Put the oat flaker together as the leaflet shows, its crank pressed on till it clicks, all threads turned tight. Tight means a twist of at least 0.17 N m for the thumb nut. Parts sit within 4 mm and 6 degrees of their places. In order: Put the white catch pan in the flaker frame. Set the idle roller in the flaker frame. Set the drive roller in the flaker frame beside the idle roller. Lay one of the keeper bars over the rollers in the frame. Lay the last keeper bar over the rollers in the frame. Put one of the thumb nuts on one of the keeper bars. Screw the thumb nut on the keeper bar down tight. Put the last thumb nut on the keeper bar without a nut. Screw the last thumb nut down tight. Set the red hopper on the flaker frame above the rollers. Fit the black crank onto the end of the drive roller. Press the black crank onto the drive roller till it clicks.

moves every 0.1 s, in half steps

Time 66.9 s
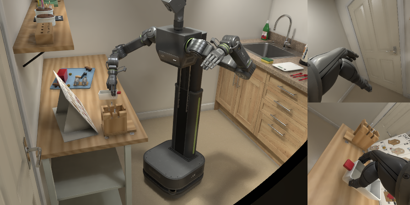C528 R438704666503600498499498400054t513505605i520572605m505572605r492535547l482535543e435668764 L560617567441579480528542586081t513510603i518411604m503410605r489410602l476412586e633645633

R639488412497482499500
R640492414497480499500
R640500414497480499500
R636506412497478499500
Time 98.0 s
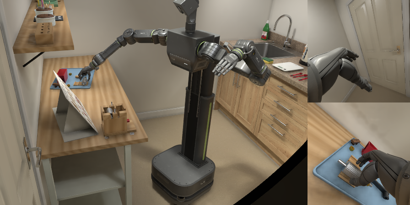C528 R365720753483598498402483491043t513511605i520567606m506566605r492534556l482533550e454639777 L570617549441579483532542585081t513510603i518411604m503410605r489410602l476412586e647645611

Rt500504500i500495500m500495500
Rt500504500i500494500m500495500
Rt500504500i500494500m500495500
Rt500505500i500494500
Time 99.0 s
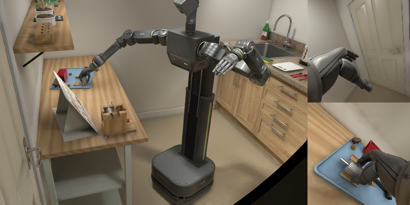C528 R365722753483598498402483491030t513518605i520560605m505560605r492534553l483533548e454641776 L570617549441579483532542585081t513510603i518411604m503410605r489410602l476412586e647645611

Rr500500498l500500498
R501496502r500500498l500500498
R501486502
R500474500r500500498l500501498
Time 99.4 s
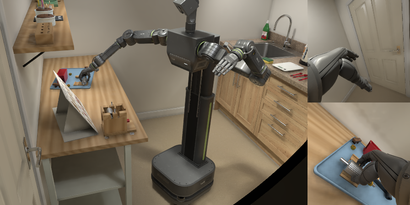C528 R365722753483598498402483490030t513518605i520560605m505560605r492533550l482533545e454641776 L570617549441579483532542585081t513510603i518411604m503410605r489410602l476412586e647645611

R500460496
R501452486499498498500
R495446458499496494500m500485495r500501499l500501499
R488450427498492489500
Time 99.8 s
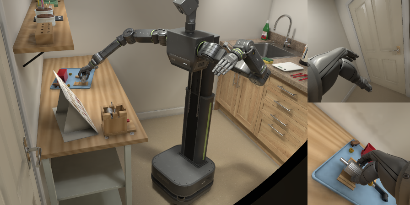C528 R364716752484599498402484490030t513518605i519560605m505560605r492534549l482534544e454638777 L570617549441579483532542585081t513510603i518411604m503410605r489410602l476412586e647645611

R486452389498490485500
R488452366498488482500r499501499
R498448351498488482500e462484427
R506446346498488482500e467480424
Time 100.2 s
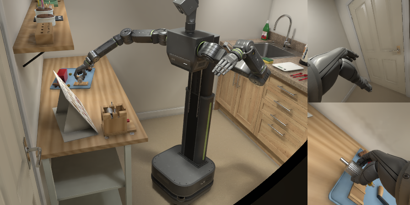C528 R362709733493600496401492485030t513518605i519560605m505560605r491535548l482535543e449636768 L570617549441579483532542585081t513510603i518411604m503410605r489410602l476412586e647645611

R516444347498490485500e470478425
R523444347498490485500
R531444349499492487500
R537446350499492487500
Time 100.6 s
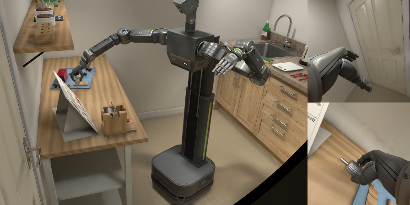C528 R364702708502600495402501479030t513518605i519560605m505560605r491535548l482535543e445633757 L570617549441579483532542585081t513510603i518411604m503410605r489410602l476412586e647645612

R542446352500492488500
R548448353501492490500e486476417
R555446353499492491500e486476412
R559448356499494491500e492476411
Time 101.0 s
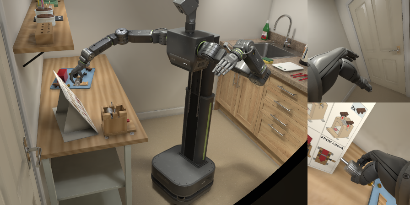C528 R371694684508600496403507475030t513518605i520560605m505560605r491535548l482535543e442630744 L570617549441579483532542585081t513510603i518411604m503410605r489410602l476412586e647645612

R566448359500494493500e498476412
R569450361500494493500e501476406
R573452363501494494500
R577452366500494496500
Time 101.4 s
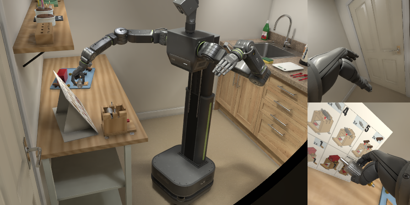C528 R381687662512599496405511472030t513518605i519560605m505560605r491535548l482535543e442626731 L570618549441579483532542585081t513510603i518411604m503410605r489410602l476412586e647645611

R582454367500496496500
R586456369501496497500t502530489r500501499
R592458371e528482401
R596460373500496500500e532484400
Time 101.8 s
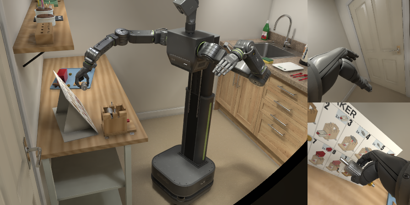C528 R394681640514599497405513470030t512518605i519560605m505560605r491536547l482535543e445623716 L571617549441579483532542585081t513510603i518411604m503410605r489410602l476412586e647645611

R600464377e538486401
R605468381499498503500e544486400
R610474385500498504500e551488400
R615478389501498506500e558490401
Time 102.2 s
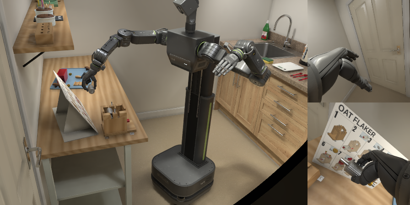C528 R408676622514599497406512469030t512518605i520560605m505560606r491536547l482535543e451621701 L571618549441579483532542585081t513510603i518411604m503410605r489410602l476412586e647645611

R621486395501498509500e562496406
R628496402499498510500e565500411
R633510415499500514500e565504418
R635526429499500517500e561516427
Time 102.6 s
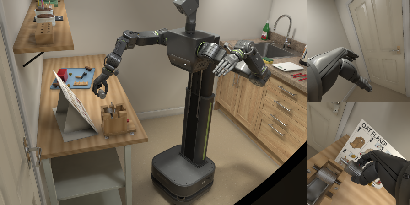C528 R429676603508600498405507468030t512518605i520560605m505560606r491536547l482535543e461620687 L571618549441579483532542585081t513510603i518411604m503410605r489410602l476412586e647645611

R623544455500500519500e545532447
R601556478499500517500e528546466
R568554496499500514500e516546481
R538542505e506540491
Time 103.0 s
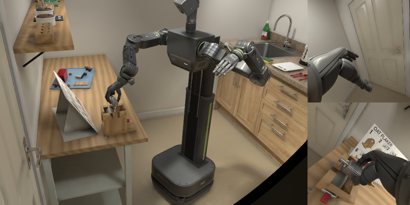C528 R446684597498600499405498469030t512518605i520560605m505560606r491536547l482535543e466626681 L571618548440579483532542585081t513510603i518411604m503410605r489410602l476412586e647645611

R519526507
hold
hold
hold
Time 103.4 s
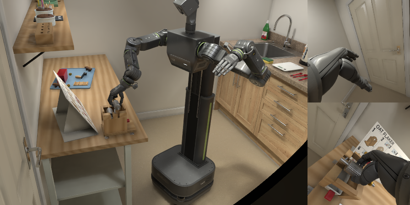C528 R448688597496600499405496469030t512518605i520560605m505560606r491536547l482535543e466629681 L571618549441579483532542585081t513510603i518411604m503410605r489410602l476412586e647645611

hold
hold
R499498506500502500500
R497504507503502501500e505518497
R499510506
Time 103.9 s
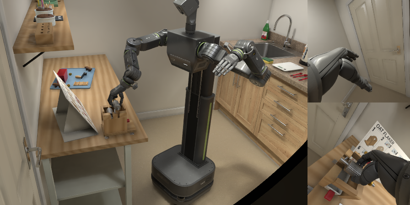C528 R448688597496600499405496469030t512518605i520560605m505560606r491536547l482535543e466629680 L571618549441579483532542585081t513510603i518411604m503410605r489410602l476412586e647645611

R499514506
R500514504
R500512504
hold
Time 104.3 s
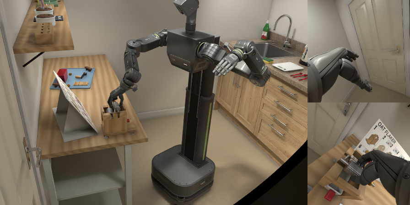C528 R448691597496600500405496469030t512518605i520560605m505560606r491536547l482535543e467632680 L571618549441579483532542585081t513510603i518411604m503410605r489410602l476412586e647645611

hold
hold
hold
R500502504e503516498
R500510504
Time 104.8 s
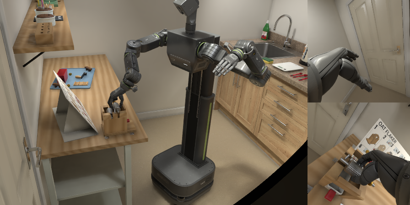C528 R448692597496600500405496469030t512518605i520560605m505560606r491536547l482535543e467633680 L571618549441579483532542585081t513510603i518411604m503410605r489410602l476412586e647645611

R500516504m500484493
R500520504t502523493i499487497m500488495
R502512503t501508499i500496499m500496499e506520499
Rt500499500i500501500m499501500
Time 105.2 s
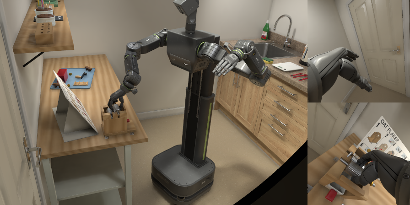C528 R448695597496600500405496469030t512517605i520559605m505560605r491536547l482535543e467637680 L571618549441579483532542585081t513510603i518411604m503410605r489410602l476412586e647645611

Ri500502500m499502500
Rt500499499i500503500m500503500
Rt500497499i500504500m500504500
Rt500491500i500507500m500507501r500499501l500500501
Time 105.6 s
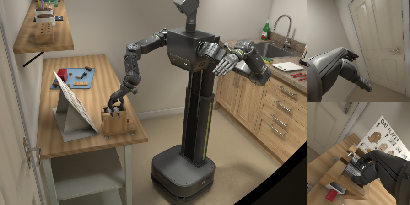C528 R448695597496600500405496469030t512519604i520561605m505561605r491536547l482535543e467637680 L571618549440579483532542585081t513510603i518411604m503410605r489410602l476412586e647645611

Ri500508500r500498503l500499503
Ri500508501m500507501r500499505
Ri500509501m501507501l501498504
Rt501490501m501508501r500500502
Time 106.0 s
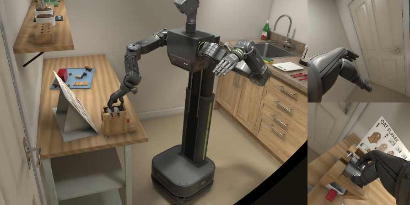C528 R448695597496600500405496469032t512518604i519562605m505563605r492534551l482534546e467637680 L571618549440579483532542585081t513510603i518411604m503410605r489410602l476412586e647645611

Rt501489500i501510500r500500502l500499503
R500502504t501488500i501511500m501508501
Rt501488500i501511500r500500502
R500504504499500498500t500487500i501511500r500500502l501500501
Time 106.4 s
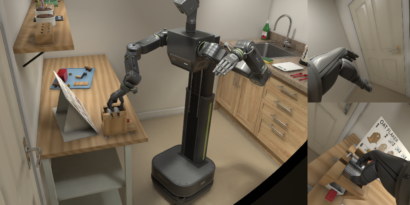C528 R448694598496600500405496469036t513517604i520565605m506567605r492534554l482533549e467637680 L571618549440579483532542585081t513510603i518411604m503410605r489410602l476412586e647645611

R502502503t500486500
R502498503i501511500
R502494503t500485499
R502492503
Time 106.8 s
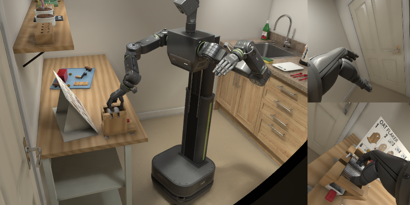C528 R447694598496600499405496469043t513514605i520570605m506570605r492534555l482533550e467637681 L571618549441579483532542585081t513510603i518411604m503410605r489410602l476412586e647645611

R505490504t499487499i501506501m500502501
R506488506i500494501m499501501
R506488506i499490500m499497500
Rt499491500m500494500
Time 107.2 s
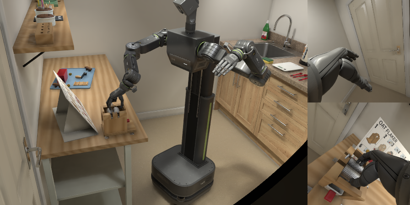C528 R447693598497600500405497470047t513510604i520570606m505571606r492534555l482533550e466636681 L571618549441579483532542585081t513510603i518411604m503410605r489410602l476412586e647645611

Rt499492500m500495499
R505498504t499493500
Rt499494500i500499500
Rt499495500m500499500
R505494504t499496500
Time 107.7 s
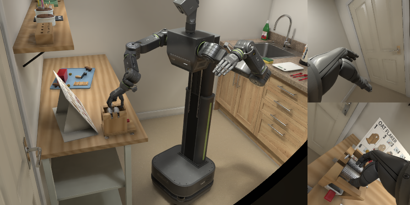C528 R447692598496600500405496469043t512509605i520565605m505565605r492534555l482533550e466636681 L571618549441579483532542585081t513510603i518411604m503410605r489410602l476412586e647645611

R505484504t500497500
R505472504499494498500t500498500
R503462505497482495500e481466512
R500460504496466493500t500499500e468458529
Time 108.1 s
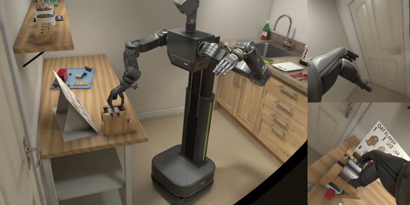C528 R448688598498600499406497465044t512508605i520565605m505565605r492534555l482533550e465634682 L571618549440579483532542585081t513510603i518411604m503410605r489410602l476412586e647645611

R499462506496448493500t500503500
R499466506499438498500t500505500
R500470504500438504500
R500472504500448507500
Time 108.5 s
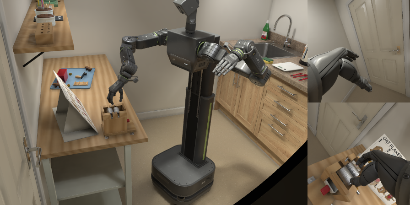C528 R448683598499600498422498437040t512512605i520565605m505565605r492534555l482533550e459629689 L571617549441579483532542585081t513510603i518411604m503410605r489410602l476412586e647645611

R501476502501464506500
R501480502500478504500
hold
hold
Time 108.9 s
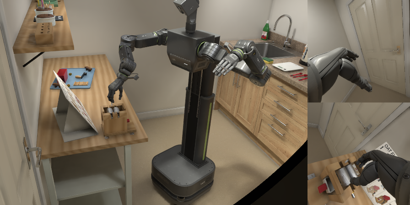C528 R448680598496600498431496428039t512513605i520565605m505565605r492534555l482533550e457627691 L571618549440579483532542585081t513510603i518411604m503410605r489410602l476412586e647645611

hold
hold
B500498498
B502493493
B503484485
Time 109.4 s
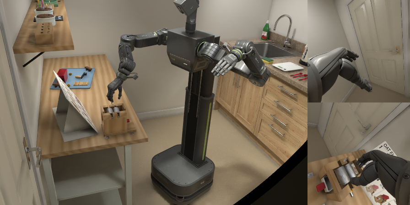C528 R446680600496600498430496429039t512513605i520565605m505565605r492534555l482533550e456627693 L568618549440578484533542585081t513510603i518411604m503410605r489410602l476412586e645645611

R495500508499500498500 B505475477
R494500509 B506466468
B507459461
R499498506 B508452454
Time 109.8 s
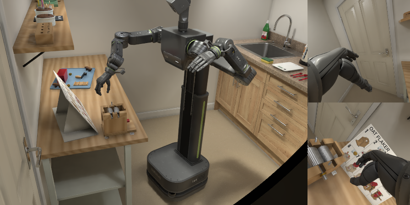C528 R424680623497600498423496436039t512513605i520565605m505565605r492534555l482533550e444628712 L540618560439579490541542581081t513510603i518411604m503410605r489410602l476412586e626645613

B509446449
B510440444
B510436439
B510432435
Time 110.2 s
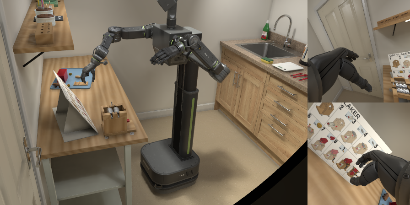C528 R393680665496600499414496450039t512513605i520565605m505565605r492534555l482533550e429627748 L497618584438579500554542573081t513510603i518411604m503410605r489410602l476412586e592645622

B510429433
B510428432
B510428431
B510428432
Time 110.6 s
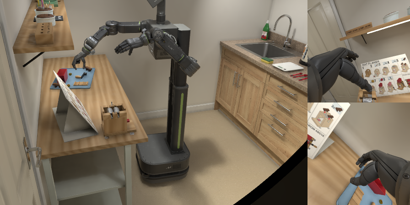C528 R366680722496600499405496468039t512513605i520565605m505565605r492534555l482533550e418627795 L452618622440579513567542561081t513510603i518411604m503410605r489410602l476412586e554645639

B511429434
B511433436
B510437439
B509441444
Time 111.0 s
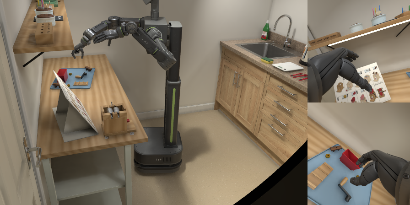C528 R351680778496600500401496485039t512513605i520565605m505565605r492534555l482533550e416627841 L418618664443579523577542547081t513510603i518411604m503410605r489410602l476412586e520645663

B508447450
B507454456
B507461463
B506468470
